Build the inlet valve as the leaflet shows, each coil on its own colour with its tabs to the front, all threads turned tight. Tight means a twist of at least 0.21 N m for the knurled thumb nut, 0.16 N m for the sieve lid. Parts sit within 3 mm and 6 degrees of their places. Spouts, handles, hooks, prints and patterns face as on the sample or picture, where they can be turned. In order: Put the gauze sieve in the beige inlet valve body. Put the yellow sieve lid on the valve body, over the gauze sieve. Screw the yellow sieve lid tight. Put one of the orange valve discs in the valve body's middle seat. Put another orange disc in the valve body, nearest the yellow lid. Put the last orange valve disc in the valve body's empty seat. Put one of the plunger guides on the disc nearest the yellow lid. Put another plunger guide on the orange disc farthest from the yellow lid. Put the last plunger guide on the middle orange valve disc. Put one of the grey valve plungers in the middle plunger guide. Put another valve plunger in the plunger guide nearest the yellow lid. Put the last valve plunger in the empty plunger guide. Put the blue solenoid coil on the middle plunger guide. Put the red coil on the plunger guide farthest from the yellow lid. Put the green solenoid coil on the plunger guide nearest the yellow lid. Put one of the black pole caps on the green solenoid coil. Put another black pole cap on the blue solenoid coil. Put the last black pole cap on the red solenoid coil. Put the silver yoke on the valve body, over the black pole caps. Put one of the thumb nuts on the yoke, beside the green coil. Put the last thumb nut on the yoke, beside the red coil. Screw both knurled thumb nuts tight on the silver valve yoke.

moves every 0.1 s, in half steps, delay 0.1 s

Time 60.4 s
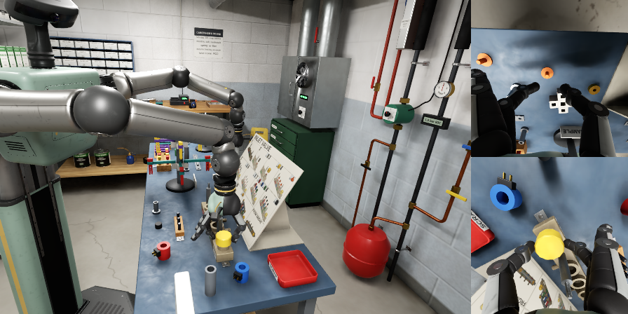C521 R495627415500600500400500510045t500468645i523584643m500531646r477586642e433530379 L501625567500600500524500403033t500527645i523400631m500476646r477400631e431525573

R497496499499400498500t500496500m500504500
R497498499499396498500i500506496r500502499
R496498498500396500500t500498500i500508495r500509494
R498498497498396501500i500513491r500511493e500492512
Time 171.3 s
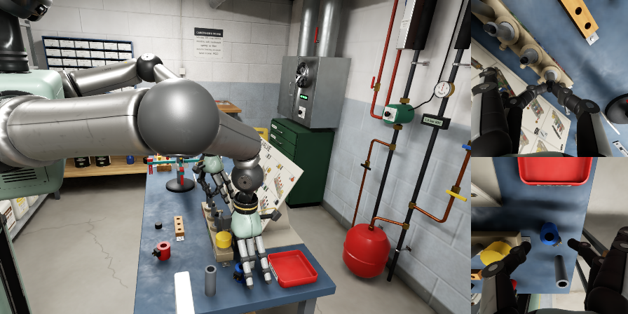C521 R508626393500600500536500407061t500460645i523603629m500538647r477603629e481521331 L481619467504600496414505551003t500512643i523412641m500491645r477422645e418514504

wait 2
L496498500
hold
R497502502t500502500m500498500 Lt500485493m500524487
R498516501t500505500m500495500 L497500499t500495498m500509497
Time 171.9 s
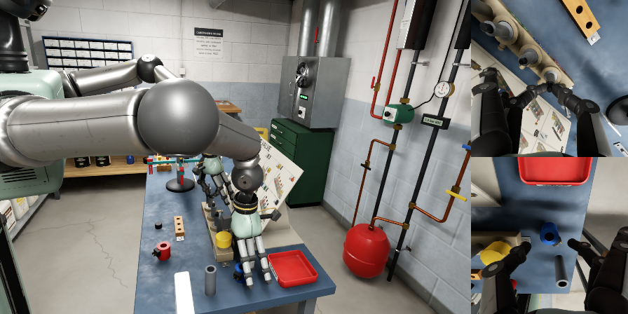C521 R508626393500600500536500407061t500460645i523603629m500538647r477603629e481521331 L481620467504600496414505551003t500512643i523412641m500491645r477422645e419515504

R497532499t500509500m500491500e508530509 Lt500501500m500500501
R497540499t500511500m500489500e508536505 Lm500499500
R499540498t500512500m500489500e507532507 Lt500501500
R498530501t500504500m500493499r500499501 L497494502m500500499
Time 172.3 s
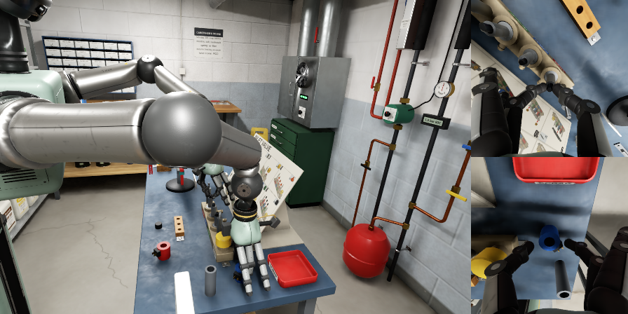C521 R508633393500600500536500407043t500468645i523603629m500529647r477603629e483527332 L481620467504600496414505551007t500514644i523412641m500489647r477422645e419515503

R497518502t500515496i500497502m500477492r500495504 L497486502t500503500m500498499
Rt500501500i500499500m500499500r500499500 L496470500t500508500i500495497m500492499r500492496
R497502499t500504499m500496499 L495454503t500513500i500492494m500487500r500486492e492472498
R497500499t500511497i500497503m500485495r500498502 L489440524500496500500t500514501i500489491m500486501r500485491e480460510
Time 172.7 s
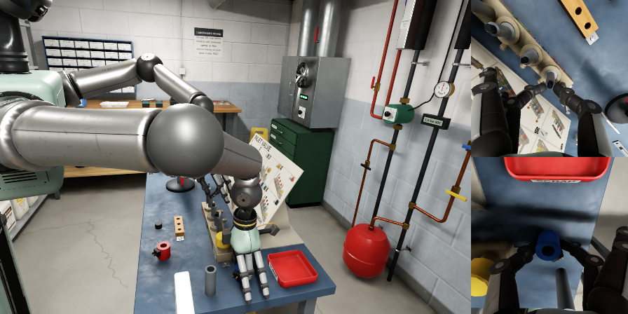C521 R508637393500600500536500407032t500473644i523600631m500522645r477600631e483528333 L481617467504600496414505551012t500516644i523412641m500486646r477420645e418513504

Rt500519494m500473489r500497503 L481428545500490500500t500514501i500490492m500487501r500487491
Rt500519494i500494505m500473489r500494505 L476424563500488500500i500492493m500491501r500488491
R497494502i500494505m500475490r500494505 L474426571500486500500t500505500i500495496
R497476502t500516495i500494505m500477491r500494505 L470430573501484502500m500497500r500494495
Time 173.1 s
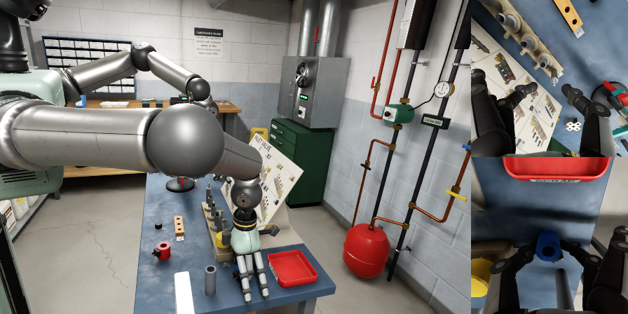C521 R508637393500600500536500407030t500474644i523598633m500522645r477598633e483528333 L478602476504600496412506546042t500531645i523400632m500471647r477403634e411504510

R498456504499502498500t500515495i500493505m500478492r500493505 L468430572501482502500t500501500
R499436522502508499500t500514496m500480493r500493504 L466432573501480502500e452466525
R501424547502514499500t500513496i500496503r500493504 L464434577501476502500e453468523
R504434573502520499500i500496503m500481494r500493504e510464557 L462440578501474502500e452470521
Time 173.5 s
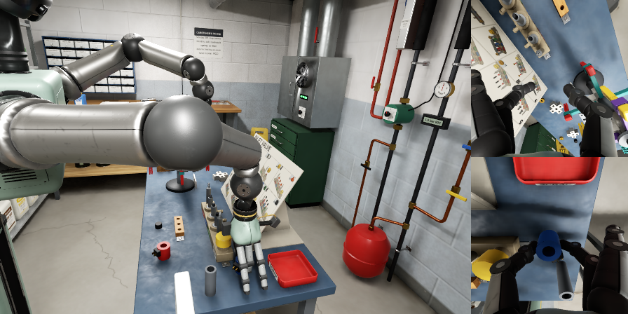C521 R508629395500600501533501406030t500474644i523590639m500522646r477590639e482525332 L472587492504600497406505534046t500533645i523398629m500469647r477398629e399496517

R505450591502524496500t500512497m500482494r500493504e515470576 L458446580501472502500e449464513
R505462594502528496500i500499500r500493504e514482579 L454452581501470502500e449468513
R502470589503530498500t500511497i500501499m500483494 L451456580501468502500e451482519
R494474581504530495500m500483495r500497501 L446466579501468502500e451490524
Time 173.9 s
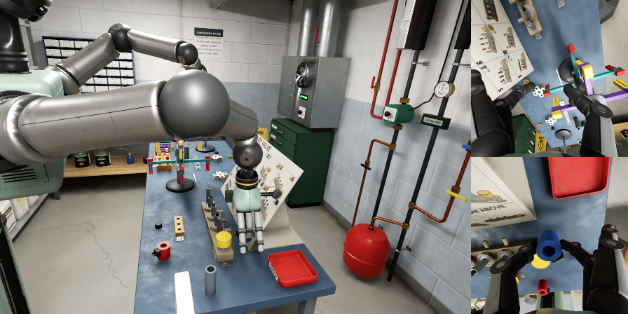C521 R510617413503600502516501401030t500474644i523587641m500522646r477582643e485518346 L463575510504600499401504513047t500533645i523398629m500468647r477398629e386489522

R484474576504532495500t500510497m500484495 L442474581501466502500e450484518
R469472571504532495500m500485495r500498500 L440482581501466502500e453488515
R455472568504530495500t500509498m500486496e495480560 L441490579501466502500e456502520
R444470568504530495500e486462568 L440500581501466502500e459512526
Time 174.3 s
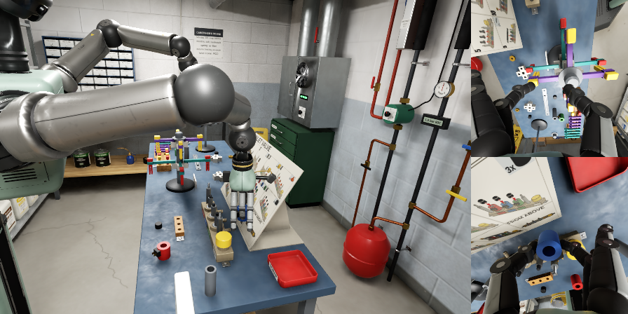C521 R506611432507600503489504401031t500474644i523584643m500522646r477578645e485515363 L450569530503600500401503485047t500533645i523398629m500468647r477398629e371486529

R433468570502530496500t500508498m500487496e484464572 L438510582501466502500e459516528
R423470565502526496500e484476569 L436522578501468502500e460522530
R420476557502522496500t500507498m500488496e478468566 L437534573501472502500e461528529
R432494543501516497500m500489497e480478558 L439548564499474503500e464534530
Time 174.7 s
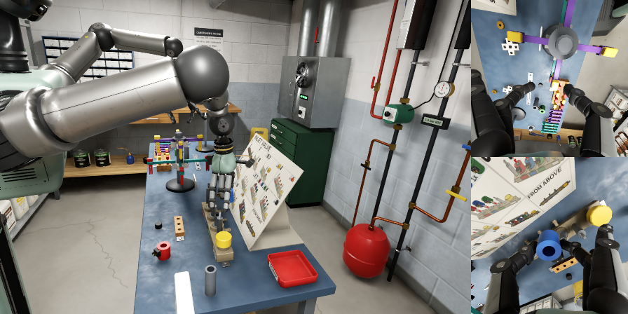C521 R493606446510599503471506405031t500474645i523584643m500522646r477577645e482509373 L438572546502600500407502463047t500533645i523398629m500468647r477398629e363489534

R449508527500510500500e489500542 L441558556501474502500e464542532
R474510512e497508521 L443564548501478502500e462550533
Rt500506498 L441570542500480500500e460552530
L439572534500484500500
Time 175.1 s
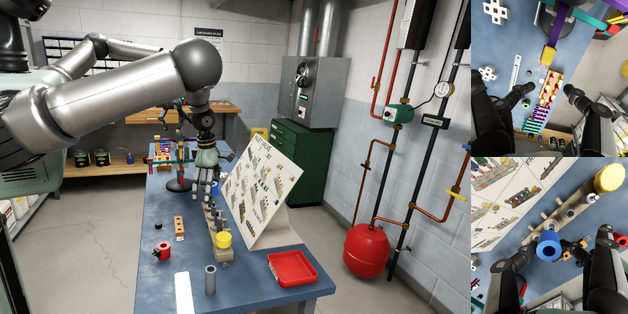C521 R482606453512599502463506407031t500474645i523584643m500523646r477577645e479507383 L424584560501600500416500446047t500533645i523398629m500468647r477398629e353498541

L435574529501486502500
L440578526500486500500
L449580520500488500500e468562520
Rt500508498m500488496 L470572509500492500500e483560518
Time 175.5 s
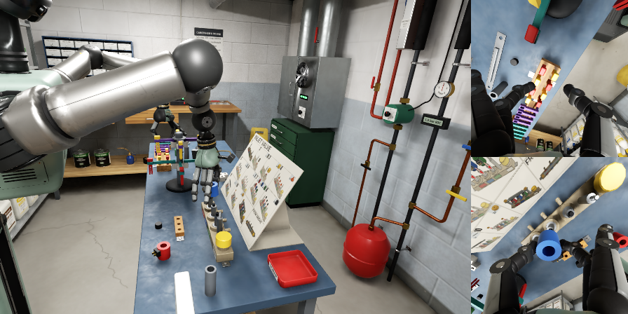C521 R482606453511599502463506407031t500474644i523584643m500522646r477577645e480507382 L411601567500600499423500436047t500533645i523398629m500468647r477398629e342510546

Rt500509498 L489558502e499548513
Rm500487496 L499532498e504526507
hold
Rt500508498 L500496496502500499500
